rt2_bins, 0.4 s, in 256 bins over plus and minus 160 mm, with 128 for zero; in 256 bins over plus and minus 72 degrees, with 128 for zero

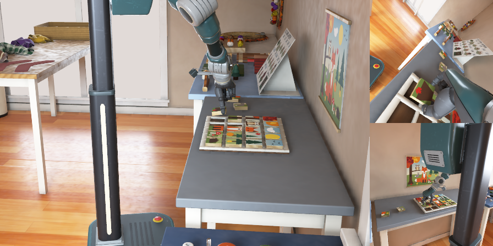R 362 -167 59, 13 -3 -99, 26 97 0, 33, tips 15 14 124, 15 78 125, 7 45 63, -10 42 56, -22 42 51. Base. Camera -55 -1941 589, 14 94 -31, 99 -15 0

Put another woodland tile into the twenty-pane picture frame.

0 125 131 110 127 125 127 209 128 128 128 128 128 128 128 128 128 128 128 128 128 128 128 128 128 128
